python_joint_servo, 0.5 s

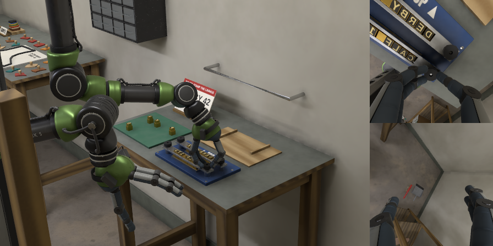R joints 2 -31 134 0 -102 0, 361 -231 229, 67 -2 -74, 74 -2 67, 126, tips 0 -75 146, 12 74 147, -12 74 147. L joints 18 -8 89 27 -50 135, 448 304 49, -1 1 -100, 97 -26 -1, 16, tips 0 18 144, 12 -15 146, -12 -15 145. Torso joints 825. Base. Camera 548 -1250 888, -10 91 -41, 100 9 -4
right.servo_j([0.038, -0.535, 2.347, 0.000, -1.774, -0.007])
right.gripper.move(0.126)
right.move_thumb(0.000, -0.075, 0.146)
right.move_index(0.012, 0.074, 0.147)
right.move_middle(-0.012, 0.074, 0.147)
left.servo_j([0.320, -0.143, 1.562, 0.471, -0.870, 2.352])
left.gripper.move(0.016)
left.move_thumb(0.000, 0.018, 0.144)
left.move_index(0.012, -0.015, 0.146)
left.move_middle(-0.012, -0.015, 0.145)
torso.move(0.825)
base.move(0.000, 0.000, 0.000)

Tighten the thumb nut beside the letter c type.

left.servo_j([0.396, 0.076, 1.324, 0.644, -1.677, 1.165])
left.gripper.move(0.000)
left.move_thumb(0.000, -0.001, 0.136)
left.move_index(0.012, 0.000, 0.140)
left.move_middle(-0.012, -0.002, 0.140)
